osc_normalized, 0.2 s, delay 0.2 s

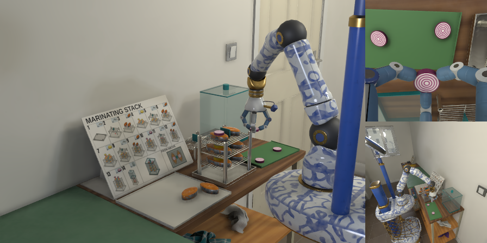R 445 -185 117, 0 0 -100, 56 83 0, 34, tips 0 -24 132, 22 12 132, -22 12 132. Base. Camera -463 1278 704, 63 -71 -30, -75 -66 -1

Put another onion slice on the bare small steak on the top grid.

[-0.008, 0.261, 0.142, -0.003, 0.002, 0.183, 0.73, 0.000, 0.000, 0.000, 0.000, 0.000, 0.000, 0.000, 0.000, 0.000, 0.000, 0.000, 0.000]
